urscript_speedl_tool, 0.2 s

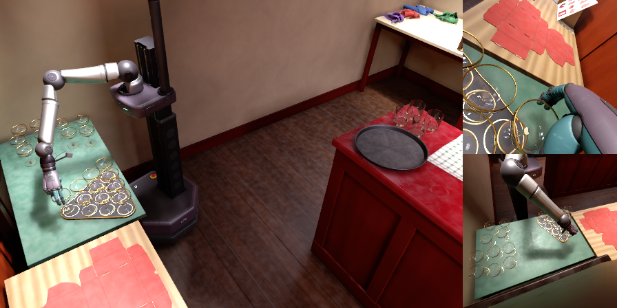R -822 1349 1219, 0 100 0, 34 0 -94, 81, tips 15 -1 125, 24 94 126, 6 95 125, -10 43 56, -22 42 51. Base. Camera 1483, 0 66 75, 100 0 0

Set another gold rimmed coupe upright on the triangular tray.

speedl(in_tool([0.005, 0.000, 0.014, 0.00, 0.00, 0.00]), a=5)
rq_move(80)
set_thumb([0.000, 0.000, 0.000])
set_index([0.000, 0.000, 0.000])
set_middle([0.000, 0.000, 0.000])
set_ring([0.000, 0.000, 0.000])
set_little([0.000, 0.000, 0.000])
set_base([0.000, 0.000, 0.00])
